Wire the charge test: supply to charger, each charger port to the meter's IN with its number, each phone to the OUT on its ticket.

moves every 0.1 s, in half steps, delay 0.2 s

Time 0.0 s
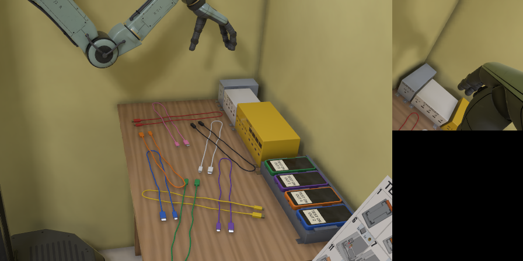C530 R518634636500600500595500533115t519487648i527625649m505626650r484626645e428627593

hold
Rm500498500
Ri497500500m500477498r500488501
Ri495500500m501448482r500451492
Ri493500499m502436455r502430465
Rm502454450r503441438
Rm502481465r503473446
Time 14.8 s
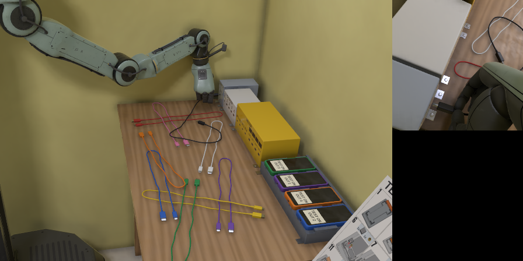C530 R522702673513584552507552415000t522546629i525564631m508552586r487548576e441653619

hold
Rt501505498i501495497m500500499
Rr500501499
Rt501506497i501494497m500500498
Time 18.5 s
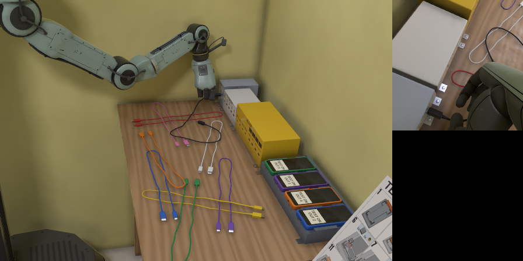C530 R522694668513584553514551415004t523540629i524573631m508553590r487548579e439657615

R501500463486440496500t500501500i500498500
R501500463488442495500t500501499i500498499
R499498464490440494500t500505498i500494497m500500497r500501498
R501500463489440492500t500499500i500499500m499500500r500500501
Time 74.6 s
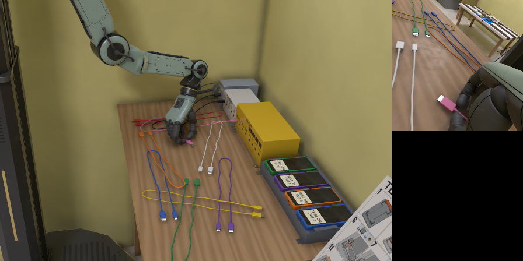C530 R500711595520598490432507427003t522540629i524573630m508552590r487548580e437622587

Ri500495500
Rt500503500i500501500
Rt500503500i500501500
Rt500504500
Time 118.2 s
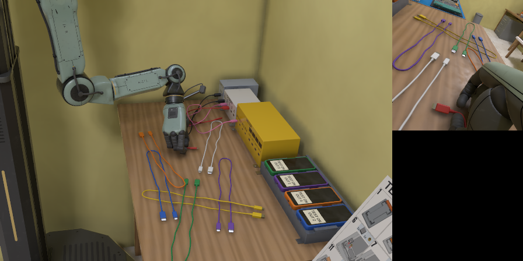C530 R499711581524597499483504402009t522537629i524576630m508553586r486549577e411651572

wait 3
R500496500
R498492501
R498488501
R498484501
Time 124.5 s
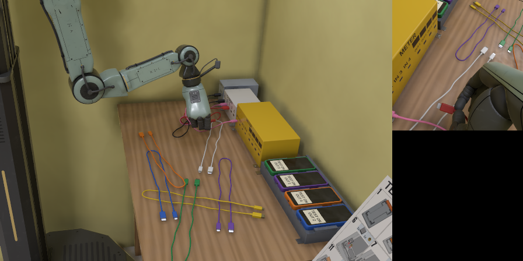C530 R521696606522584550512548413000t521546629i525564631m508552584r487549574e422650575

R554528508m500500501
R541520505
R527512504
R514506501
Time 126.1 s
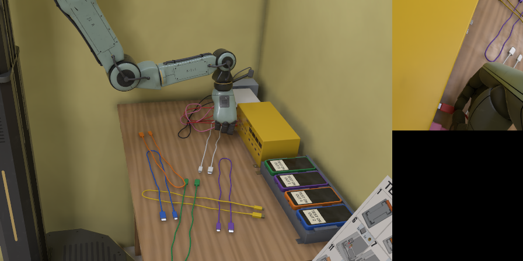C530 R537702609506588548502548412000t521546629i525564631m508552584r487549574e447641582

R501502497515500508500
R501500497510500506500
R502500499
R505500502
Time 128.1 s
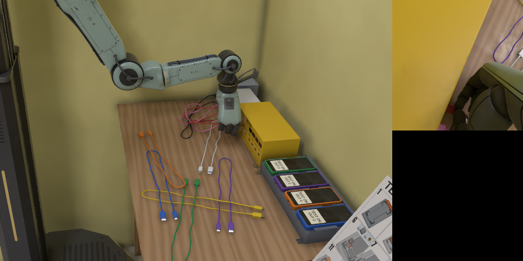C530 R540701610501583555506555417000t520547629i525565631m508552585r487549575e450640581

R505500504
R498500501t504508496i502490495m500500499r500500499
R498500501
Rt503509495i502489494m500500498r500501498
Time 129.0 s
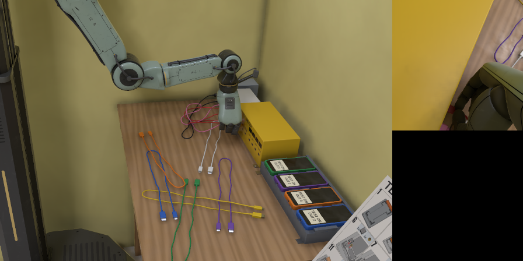C530 R540701610502583556506556417000t521547629i525565631m508552582r487550572e450640581

Rt501494500i499507499m500500503r500499506
Rt501493500i499508500m500500503r500499506
Rt501493501i499507501m499500503
Rt501494501i499503501
Rt500499500m500500503
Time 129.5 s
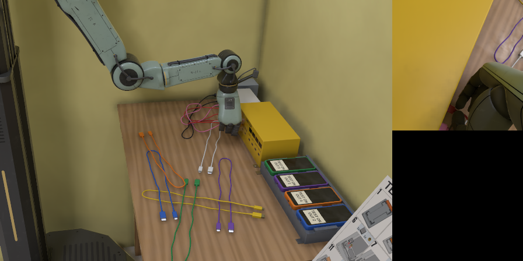C530 R540701610502583556506555417000t521543628i524570630m508552585r487549578e450640581

Ri500499500
hold
R499498498
R497488490501502497500
R492474480501506493500
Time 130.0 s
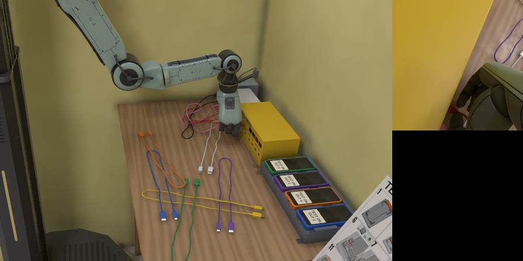C530 R540701610502583556506555417004t522539628i524573631m508552589r487548580e450640581

R480464466499512489500
R469462458496516488500
R468476456492524493500
R474492459487530500500
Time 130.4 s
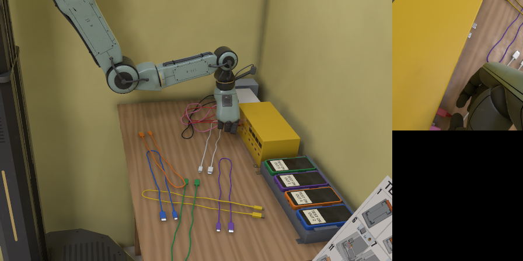C530 R537695604511583555504555416004t522540628i524573631m508552589r487548580e441644578

R481502467486528503500
R484504474488524502500t500501501i500498500
R489502479490518503500t500501500i500498499
R492498484495512503500t500505498i501495498m500500498r500500498
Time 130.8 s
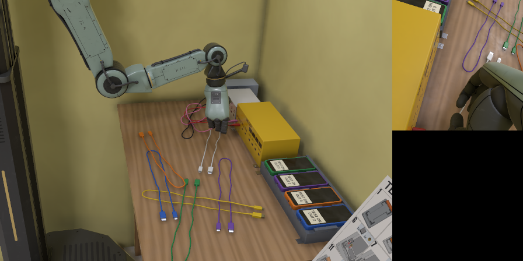C530 R533693596521587545489548413004t522540628i524573631m508552589r487548580e438645577

Rt500500499i500499500m500501500r500501500
R499500498498502501500t500503499i500497499m500500499r500500499
Rt500499501i500502501m500500501r500500501
hold
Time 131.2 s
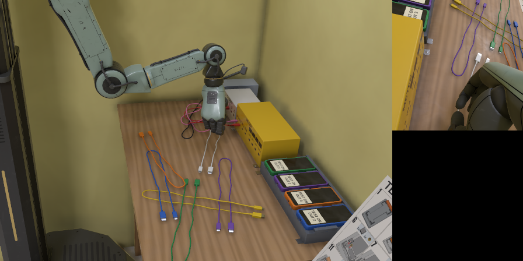C530 R531693593524589539480544412000t522542627i524569630m508552588r487548579e438646577

hold
R500492500e500492500
R500476500e500478500
R500462500e500464500
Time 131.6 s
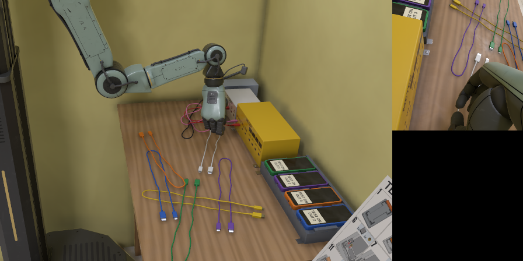C530 R531693593524589538479543412000t522542628i525571631m508552589r487548580e438645577

R500452500e500458500
R500450500e502458499
R500454500e500460500
R500462500e500460500
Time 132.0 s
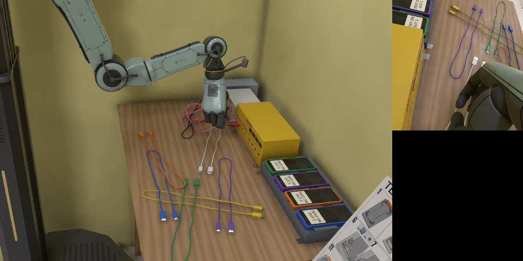C530 R531685593524589538480543412001t522542628i525571631m508552589r487548580e438639577

R500464500e500460500
R500462500e499460498
R500466500e497460499
R500478500e497466499
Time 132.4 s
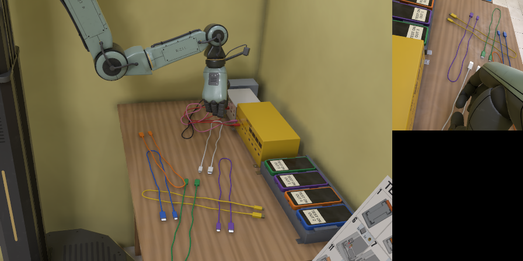C530 R531674593524589538479543412001t522542628i525571631m508552589r487548580e438627577

hold
hold
hold
hold
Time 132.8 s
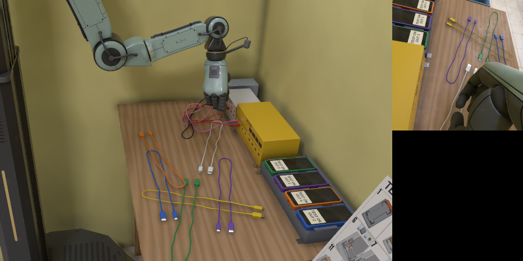C530 R531670593524589538479543412001t522542628i525571631m508552589r487548580e438623577

R496506488500506500500t500499500i499501500
R491514475498516501500t500496500i499505500
R487522462497526504500t500495500i499505500
R485530454496532505500
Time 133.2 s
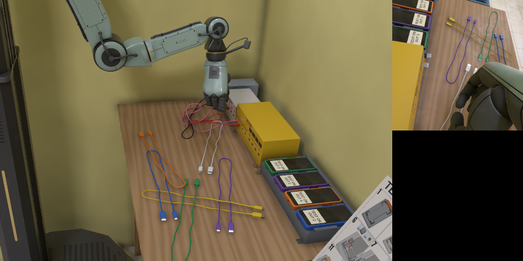C530 R531671592524589538478543413001t522542628i524571631m508552589r487548580e437623577

R481540447492540506500
R481546442488544507500
R480548445481544510500
R479550448476544515500
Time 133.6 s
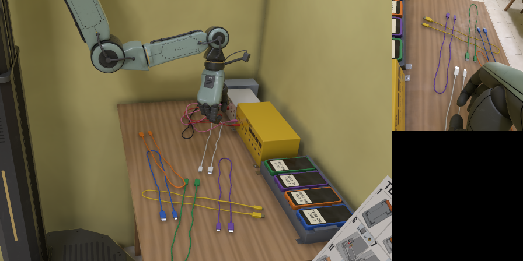C530 R527679579530592526452538421008t522537628i523576631m508552589r487548580e437623575

R475544452476542519500
R469540458482538521500
R467534463488534520500
R467532468492530520500
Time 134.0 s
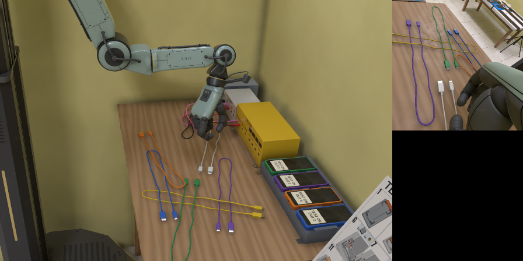C530 R522689568525597504427521435008t522537628i523576631m508552589r487548580e443621575

R474534476495524516500
R482534482498518513500
R491530491499510507500
R495524496
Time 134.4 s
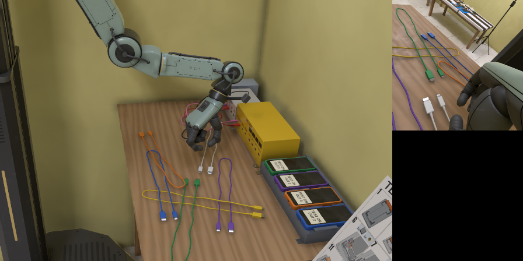C530 R515697560510599493412506452008t522537628i523576631m508552589r487548580e451618574

R497512499
hold
R500500500
hold
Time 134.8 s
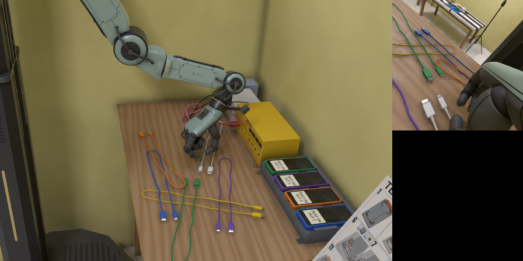C530 R513703559507599492410502456008t522537628i523576631m508552589r487548580e455616574

hold
hold
R499510494
R498522488
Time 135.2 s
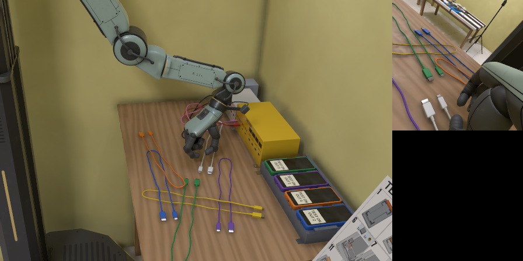C530 R513703559507599492410503456008t522537628i523576631m508552589r487548580e454616574

R498528488
R501528493
R501522497
R499516498
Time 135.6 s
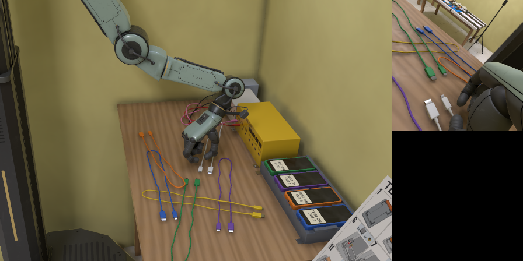C530 R512707557507599492410502456008t522537628i523576631m508552589r487548580e456615573

hold
hold
R500500500t500501500i500498500
Rt500505500i501495500
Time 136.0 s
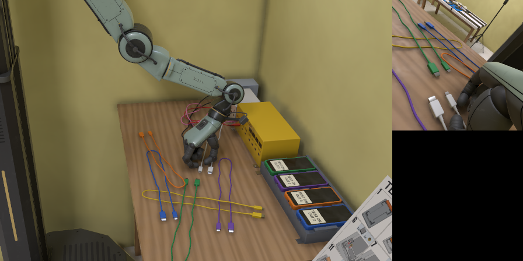C530 R513711557507599492410503456008t522537628i523576631m508552589r487548580e458614573

hold
Rt500503500i501495500
Rt500502500i500495500
Ri500495500
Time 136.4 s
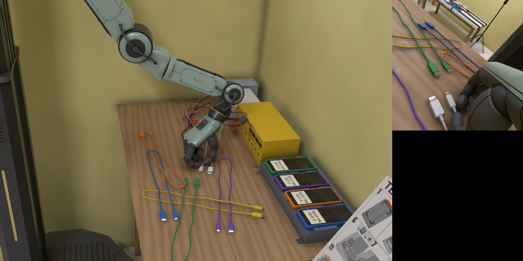C530 R513711557507599492410503456002t522541628i524572631m508552589r487548580e459614573

Rt500503500i501495500
Rt500504500i501495500
Rt500504500i501495499
Rt500504500i500495499
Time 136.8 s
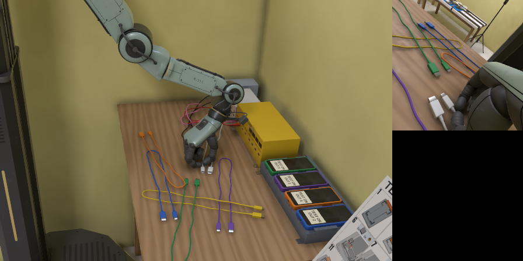C530 R513711557507599492410503456000t522544629i525565631m508552589r487548580e459614573

R500498500t500504500i500499500
R500490500t500504500
R500480500t500505500
R500468500t500501499i500498499
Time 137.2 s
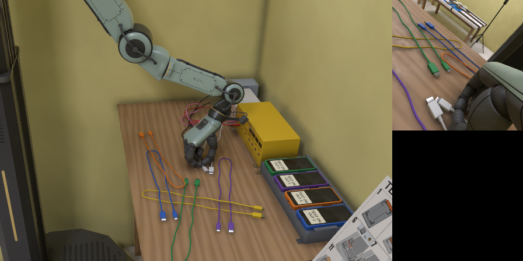C530 R513710557507599492410503456000t522547629i525563632m508552589r487548580e458614573

R498460501t501508495i501490494m500500498r500500498
R500466500t503515490i504484489m500500496r500500496
R500476500t504521486i505480485
R500488500m500500496r500500496
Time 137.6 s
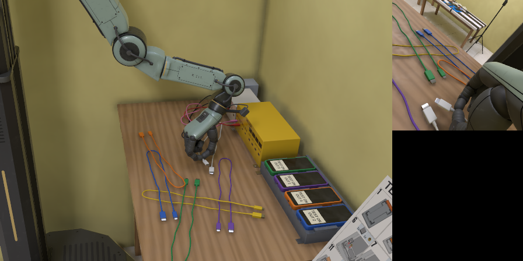C530 R512702557507599492410503456000t522548629i525563632m508552587r487548578e453617573

Rm500500496r500500497
Rm500500496r500500497
Rm500500496r500501497
Rm500500496r500501497
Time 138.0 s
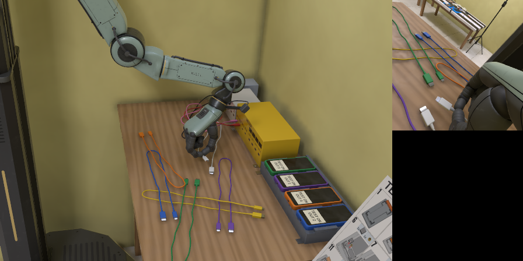C530 R512701557507599492410503456000t522548629i525563631m508552583r487549574e453617572

R501496502500498500500m500500496r500501497
R502486508500492500500m500501497r500501497
R504478520499484498500m500501498
R506478537497472495500r500501498
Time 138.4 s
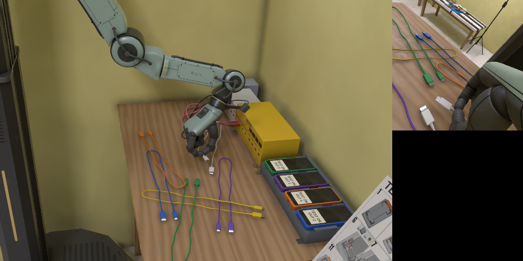C530 R513700557507599492411503455000t522548629i525563631m508553578r487550570e453617573

R508482550495462494500m500501499r500502499
R512488561496452493500
R514492569498446492500
R515496571497444490500
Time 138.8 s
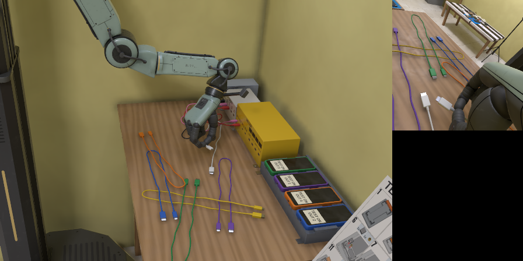C530 R515695566513599492424504435000t522548629i525563631m508554576r487552568e447620576

R515498571497444490500
R513500572500444491500
R515500571502444490500
R517504570503444489500
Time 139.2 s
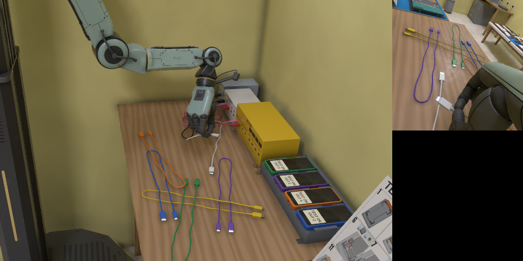C530 R519694585522598499464507407000t522548629i525563631m508554576r487552568e436623582

R517506570506444490500
R518508568506444490500
R520512555504448491500
R531520520505460493500
